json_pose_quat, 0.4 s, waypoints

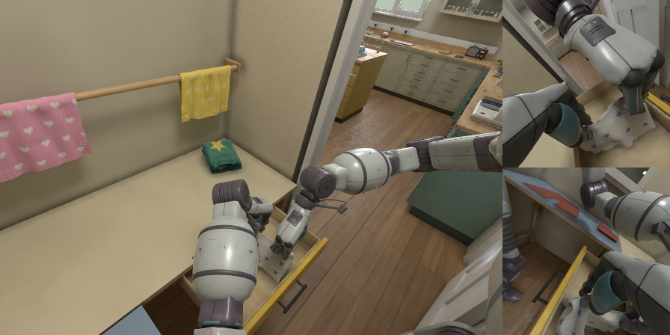R 384 -59 839, -1 1 -100, 4 100 1, 0, tips 20 47 154, 30 64 155, 4 59 153. L 508 -64 833, -1 -1 -100, 5 100 -1, 0, tips 21 -47 154, 31 -64 155, 6 -61 153. Base. Camera 225 414 1526, 46 -64 -61, -75 -65 12
{"right": {"position": [0.384, -0.059, 0.839], "rotation": [0.003, -0.020, -1.000, -0.005], "gripper": 0.000, "thumb": [0.020, 0.047, 0.154], "index": [0.030, 0.064, 0.155], "middle": [0.004, 0.059, 0.153]}, "left": {"position": [0.508, -0.064, 0.833], "rotation": [0.003, -0.023, -1.000, 0.005], "gripper": 0.000, "thumb": [0.021, -0.047, 0.154], "index": [0.031, -0.064, 0.155], "middle": [0.006, -0.061, 0.153]}, "base": [0.000, 0.000, 0.000]}

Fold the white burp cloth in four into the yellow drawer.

{"right": {"thumb": [0.026, 0.087, 0.134], "index": [0.028, 0.035, 0.141], "middle": [0.007, 0.049, 0.148]}, "left": {"position": [0.508, -0.063, 0.834], "rotation": [0.001, -0.022, -1.000, 0.002], "thumb": [0.026, -0.087, 0.135], "index": [0.028, -0.035, 0.141], "middle": [0.007, -0.052, 0.148]}}
